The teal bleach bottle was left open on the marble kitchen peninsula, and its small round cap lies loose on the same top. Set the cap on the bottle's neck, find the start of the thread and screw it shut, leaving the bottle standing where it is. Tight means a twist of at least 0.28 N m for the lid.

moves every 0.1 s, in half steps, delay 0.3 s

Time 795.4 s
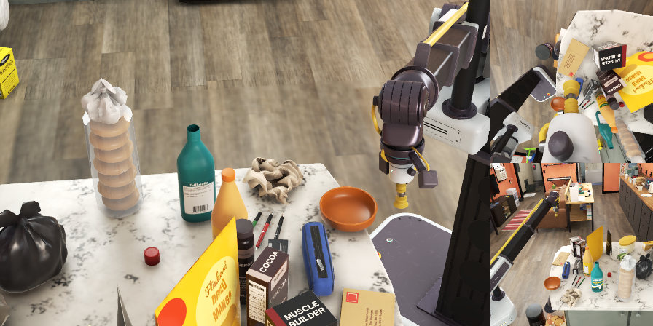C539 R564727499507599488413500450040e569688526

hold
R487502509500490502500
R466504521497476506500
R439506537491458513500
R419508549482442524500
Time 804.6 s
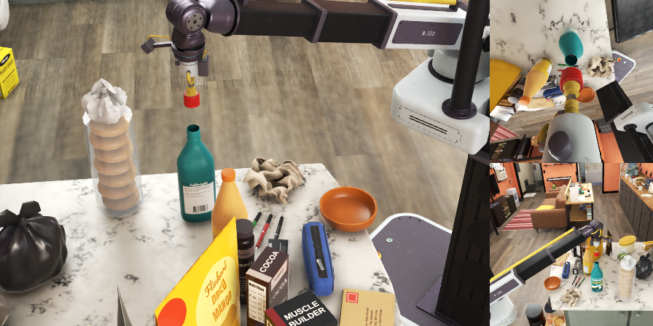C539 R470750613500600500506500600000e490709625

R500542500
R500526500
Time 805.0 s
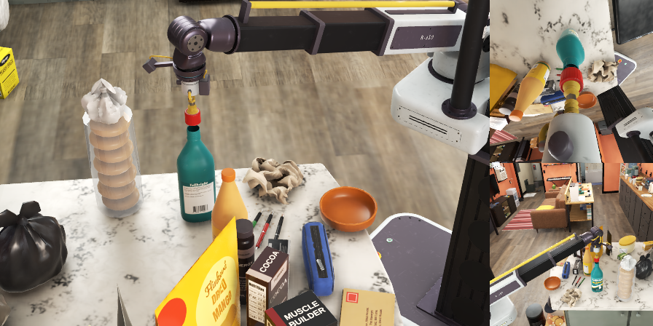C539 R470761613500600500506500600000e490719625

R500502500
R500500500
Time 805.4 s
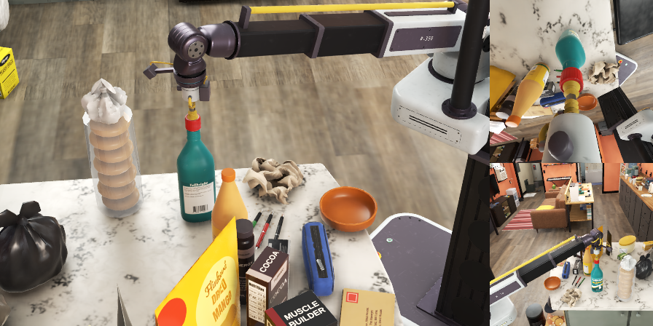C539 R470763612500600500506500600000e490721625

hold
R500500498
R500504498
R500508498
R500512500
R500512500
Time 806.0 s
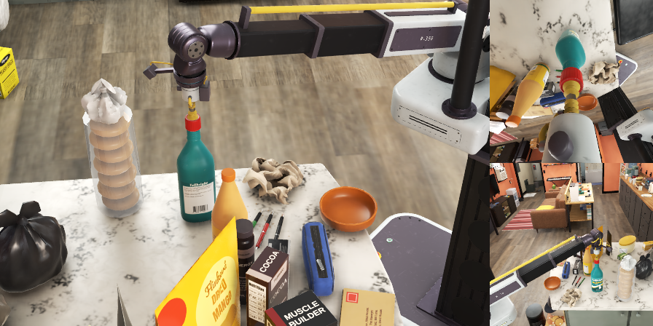C539 R470763612500600500506500600000e490722625

R500512500
R500512500
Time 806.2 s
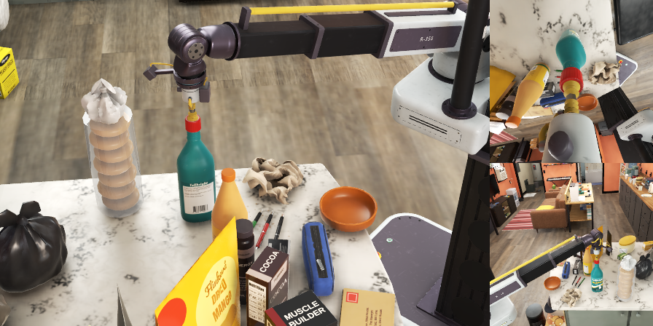C539 R470764612500600500506500600000e490723625

R500514500
R500514502
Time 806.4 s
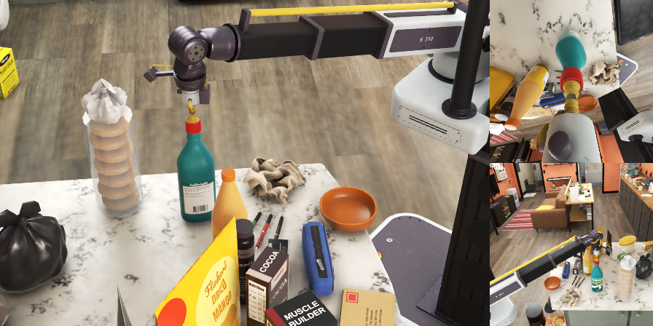C539 R470766612500600500506500600000e490724625

R500512502
R500510500
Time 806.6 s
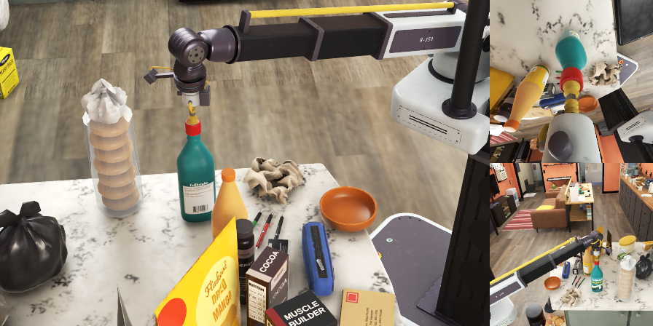C539 R470767612500600500506500600000e490725625

R500510500
R500512500
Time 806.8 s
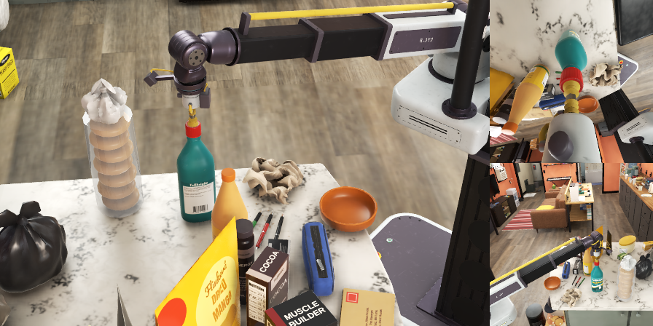C539 R469768612500600500506500600000e490726625

R500500500
hold
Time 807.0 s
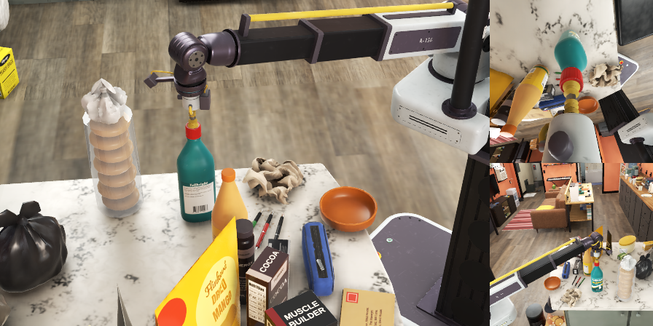C539 R469770612500600500506500600000e490727625

hold
hold
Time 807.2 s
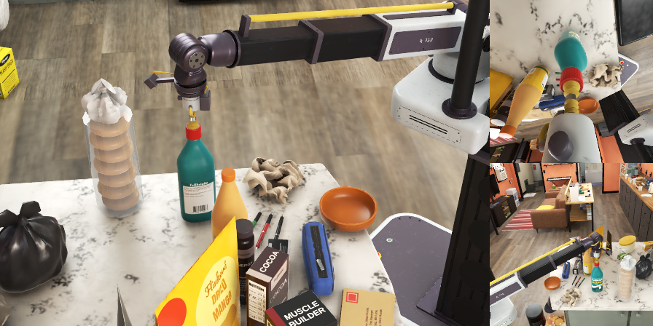C539 R469770612500600500506500600000e490727625

hold
hold
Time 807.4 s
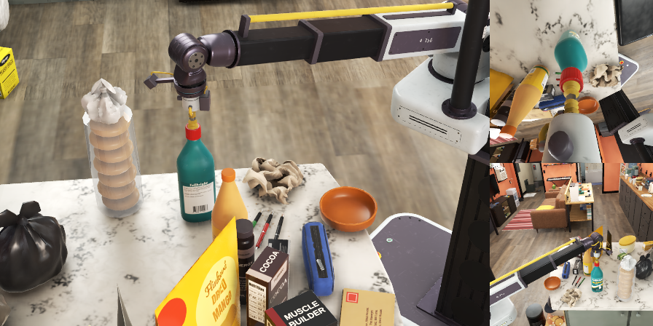C539 R469770612500600500506500600000e490727625

hold
R500506500
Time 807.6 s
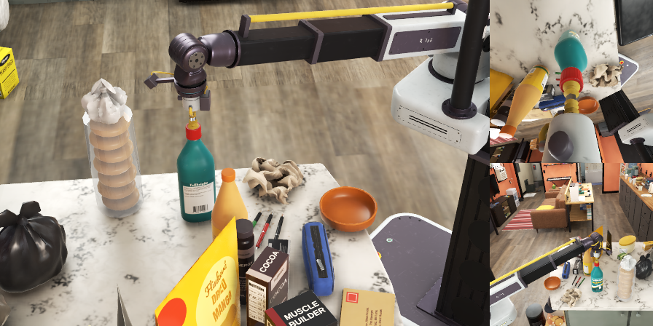C539 R469770612500600500506500600000e490727625

R500512500500506500500
R500518500500530500500
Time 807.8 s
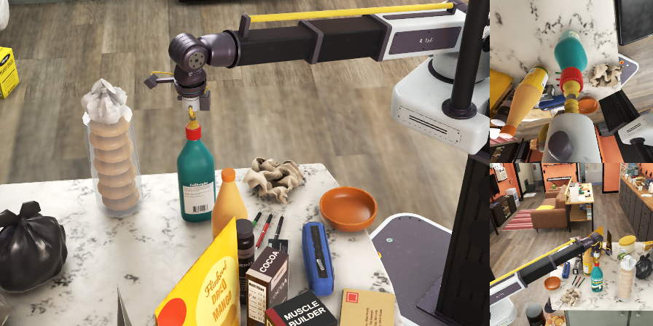C539 R469770612500600500506500600000e490727625

R500522500500554500500
R500526500502570498500
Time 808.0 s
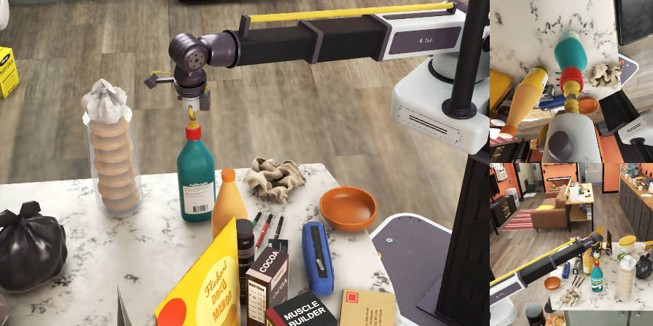C539 R470770612500600500506500600000e490727625

R500526498502576498500
R500526498500576500500
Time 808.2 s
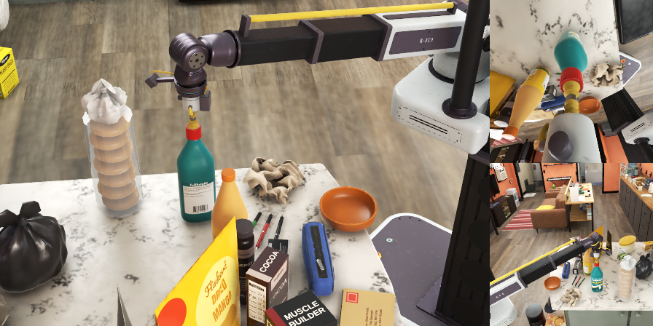C539 R470770612500600500519500598000e490728625

R500526500500576500500
R500528500500576500500
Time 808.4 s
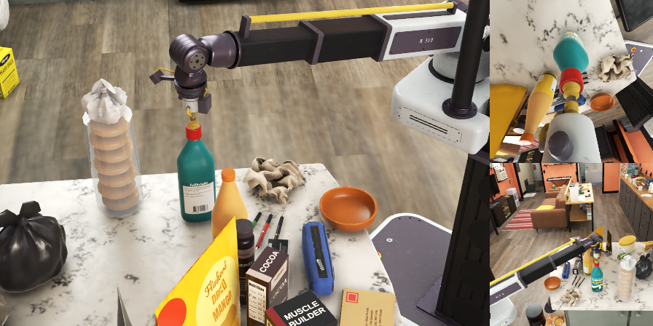C539 R469771612500600500543500591000e490728625

R498528500502576498500
R500530500502576498500
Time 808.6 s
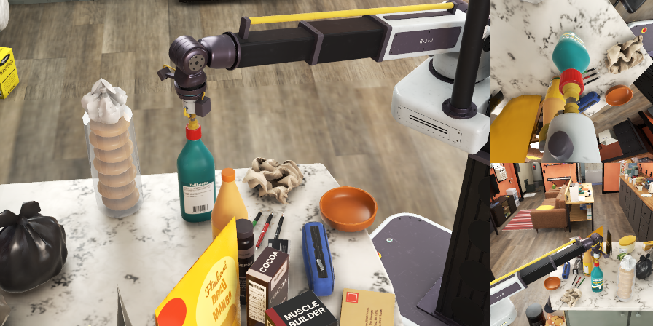C539 R470771612500600500564500577000e490729625

R500532498500578498500
R500532500500576500500
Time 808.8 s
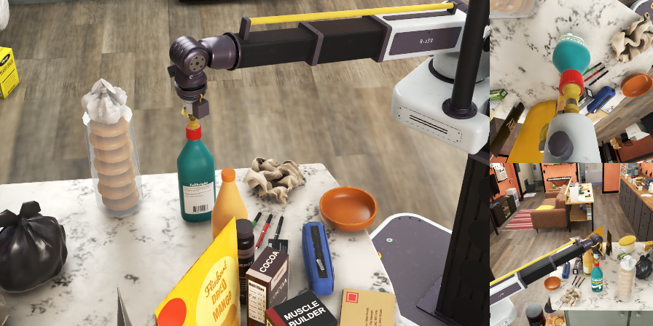C539 R470772612499600500582501558000e490729625

R498532500502576498500
R500534500502576498500
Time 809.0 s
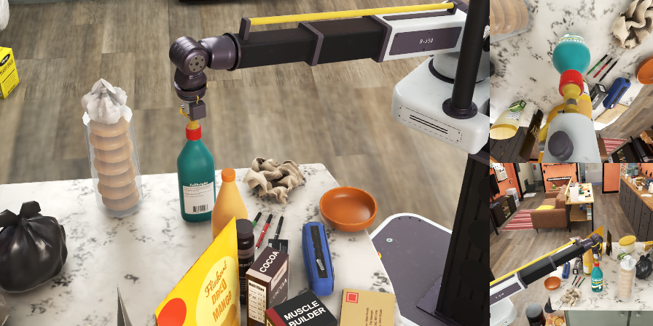C539 R470772612500600500594500534000e490729625

R500534500500576498500
R500534500500576500500
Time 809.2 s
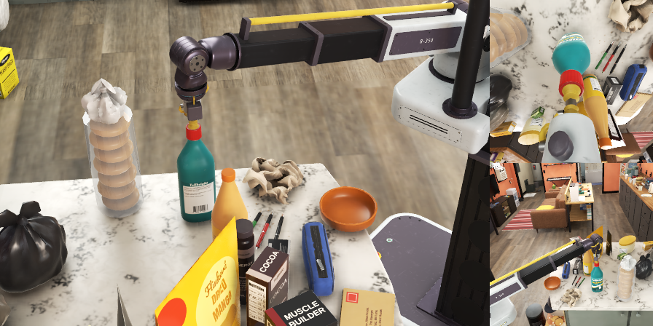C539 R469772612499600500600501509000e490729625

R498534498500576498500
R500534498502576498500
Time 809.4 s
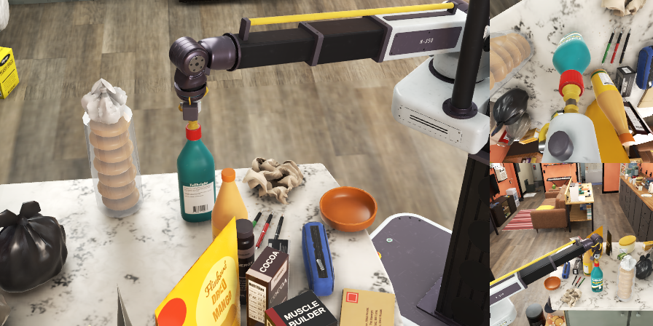C539 R470772612500600500599501483000e490730625

R500534500502576498500
R500534500500576498500
